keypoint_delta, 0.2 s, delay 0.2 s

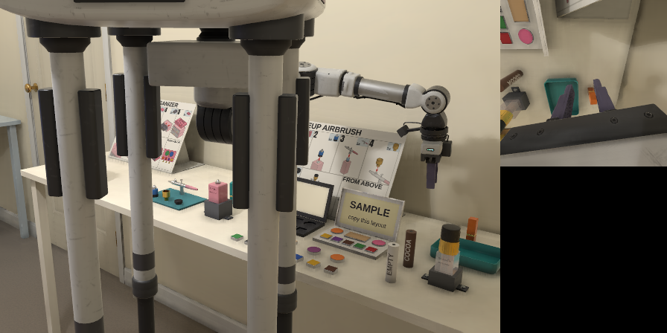R 494 396 1294, 8 100 6, 44 -9 89, 35. Base. Camera 1364, 0 27 96, 100 -1 0

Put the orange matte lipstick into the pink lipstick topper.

R593538473473495489489505480 B500500500
